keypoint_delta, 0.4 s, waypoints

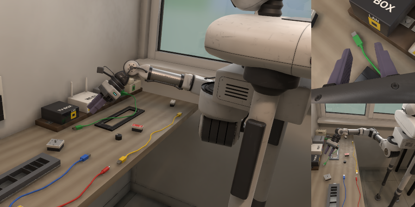R -217 443 1077, -65 70 -28, -39 0 92, 38. Base. Camera 519, 3 35 94, 100 -8 0

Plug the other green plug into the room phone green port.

R464546471511499488502500483 B500500500
